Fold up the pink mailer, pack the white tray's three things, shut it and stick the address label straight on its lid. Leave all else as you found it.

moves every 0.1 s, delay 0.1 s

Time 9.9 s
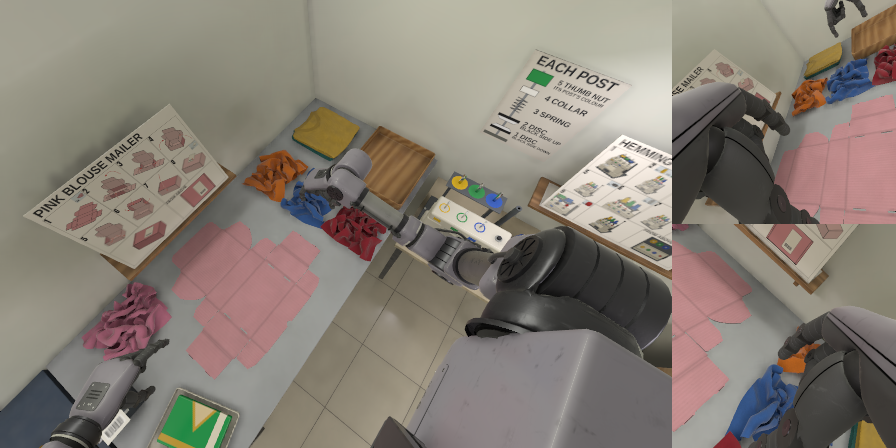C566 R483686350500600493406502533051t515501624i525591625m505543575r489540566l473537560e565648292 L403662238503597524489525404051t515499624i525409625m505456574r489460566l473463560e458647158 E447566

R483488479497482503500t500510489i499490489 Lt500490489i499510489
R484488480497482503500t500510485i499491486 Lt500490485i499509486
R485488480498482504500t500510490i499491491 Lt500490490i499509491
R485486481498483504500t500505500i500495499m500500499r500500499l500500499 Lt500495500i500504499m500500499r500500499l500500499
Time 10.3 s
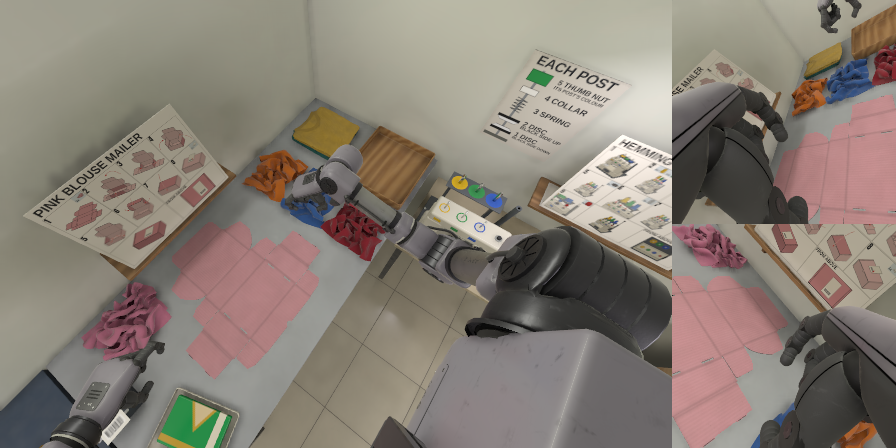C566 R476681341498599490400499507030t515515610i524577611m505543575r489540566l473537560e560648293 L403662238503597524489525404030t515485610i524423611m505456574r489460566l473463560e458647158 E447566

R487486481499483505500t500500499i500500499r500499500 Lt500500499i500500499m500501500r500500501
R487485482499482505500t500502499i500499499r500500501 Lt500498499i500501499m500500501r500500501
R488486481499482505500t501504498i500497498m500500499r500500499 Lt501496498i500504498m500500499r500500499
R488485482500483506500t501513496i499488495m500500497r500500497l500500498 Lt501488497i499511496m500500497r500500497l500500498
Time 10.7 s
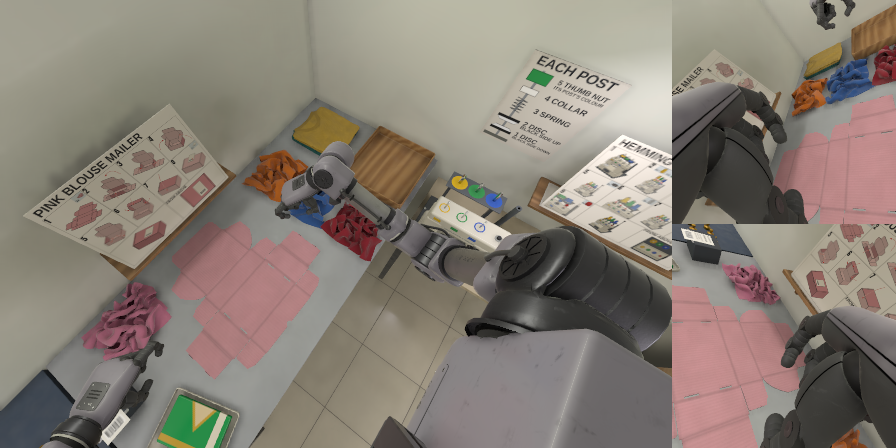C566 R471675333494599488402492480026t516518609i523575610m505543574r489540566l473537559e555648294 L403662238503597524489525404026t516482609i523425610m505457574r489460566l473463559e458647158 E447566

R490485483500484506500t500499499i500500499m500500501r500501500l500500501 Lt500501499i500500499m500499500r500500499l500500501
R490484483500483507500t499497500r500500501l500500501 Lt499503499i500497500m500500501r500500501
R491484484501483507500m500500502 Lm500500502
R492485483501483507500i500502501
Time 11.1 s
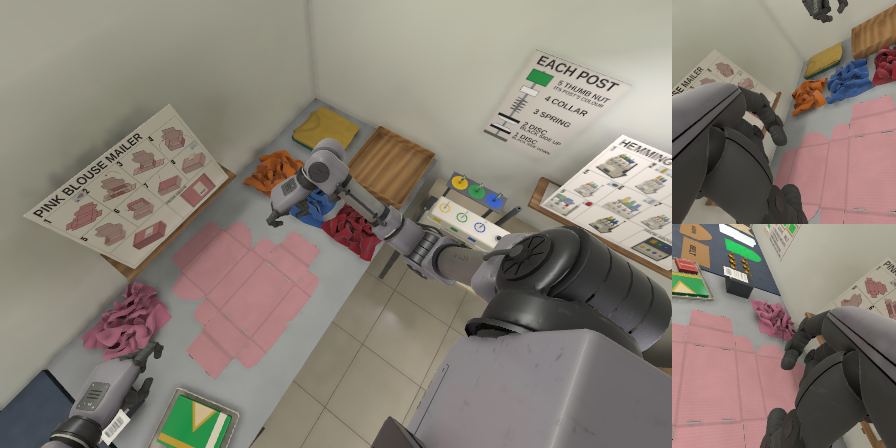C566 R466668325488598487411483457025t515519609i523574609m505543574r489540566l473537559e551647295 L403662238503597524489525404025t515481608i523426609m505456574r489460566l473463560e458647158 E447566

R492485484501484507500
R493485485501485507500
R496491491500491505500
hold
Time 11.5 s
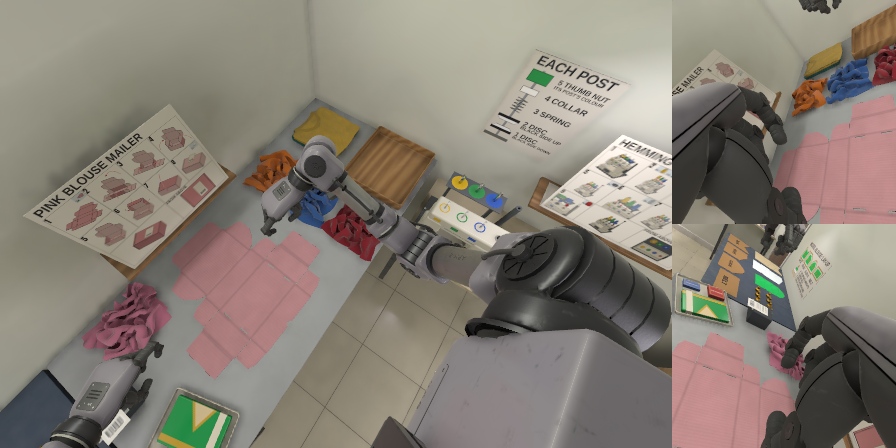C566 R463663319481597485424476440025t515518609i523574610m505543574r489540566l473537559e548647295 L403662238503597524489525404025t515482608i523426609m505456574r489460566l473463560e458647158 E447566

hold
hold
R500502500 L500502500
R500506500e500506500 L500507500e500506501
R501511500e500512501 L500512500e500512501
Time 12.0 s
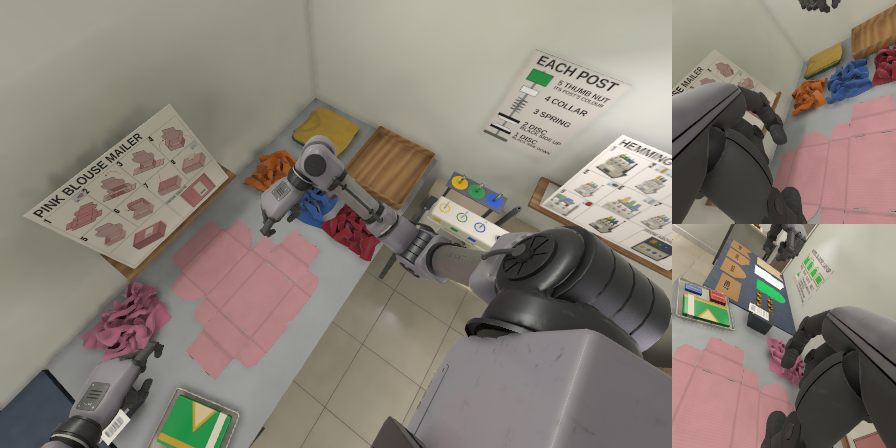C566 R463663319481597485424476440025t515518609i523574610m505543574r489540566l473537559e548647295 L403663238503597524489525404025t515482608i523426609m505456574r489460566l473463560e459648158 E447566

R501516500e500517501 L501515500e499517501
R500519500e499520500 L500518500e500520501
R500523500e499521499 L500523500e500521501
R500527500e499522498 L500528500e502522501
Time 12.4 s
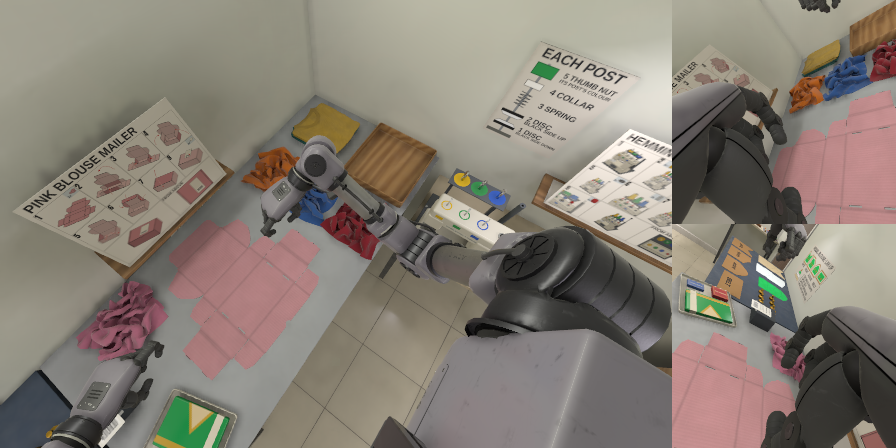C566 R463663319481597485424476440025t515518609i523574610m505543574r489540566l473537559e548648295 L403663238503597524489525404025t515482608i523426609m505456574r489460566l473463560e459648158 E447566

R500525500e499521499 L500525500e501522501
R500522500e499521500 L500521500e500521500
R500521500e499521500 L500520500e500521500
R500520500e499520500 L500520500e500521500
